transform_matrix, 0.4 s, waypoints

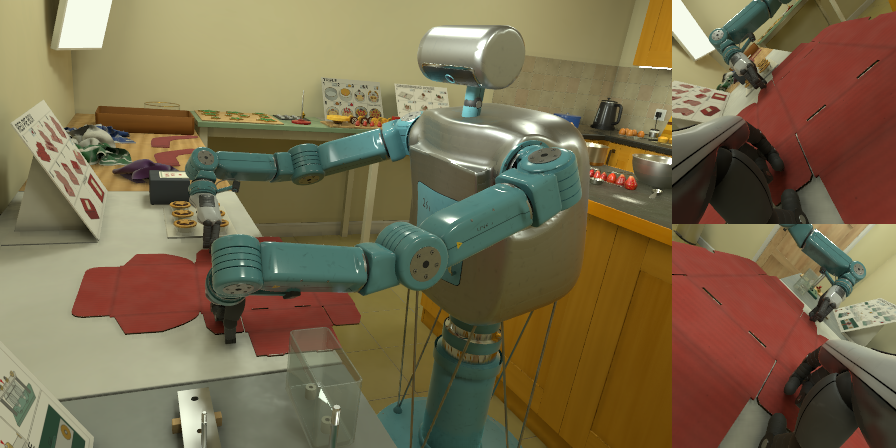R 630 -184 -2, 1 14 -99, 5 99 14, 14, tips 17 26 106, 17 68 107, 6 44 75. L 651 160 -2, 1 -14 -99, -3 99 -14, 14, tips 17 -27 106, 17 -67 107, 6 -44 75. Base. Camera 784 923 458, -36 -88 -31, -93 35 10
right matrix: -0.999 0.049 0.012 0.630 0.050 0.988 0.143 -0.184 -0.005 0.144 -0.990 -0.002; gripper: 0.014; thumb: 0.017 0.026 0.106; index: 0.017 0.068 0.107; middle: 0.006 0.044 0.075
left matrix: -0.999 -0.032 0.010 0.651 -0.033 0.990 -0.139 0.160 -0.005 -0.140 -0.990 -0.002; gripper: 0.014; thumb: 0.017 -0.027 0.106; index: 0.017 -0.067 0.107; middle: 0.006 -0.044 0.075
base: 0.000 0.000 0.000

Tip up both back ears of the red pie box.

right matrix: -0.999 0.049 0.010 0.631 0.050 0.988 0.144 -0.175 -0.002 0.144 -0.990 0.008; gripper: 0.015; index: 0.017 0.067 0.108
left matrix: -1.000 -0.030 0.006 0.650 -0.031 0.990 -0.141 0.150 -0.002 -0.141 -0.990 0.008; thumb: 0.018 -0.026 0.106; middle: 0.007 -0.044 0.074
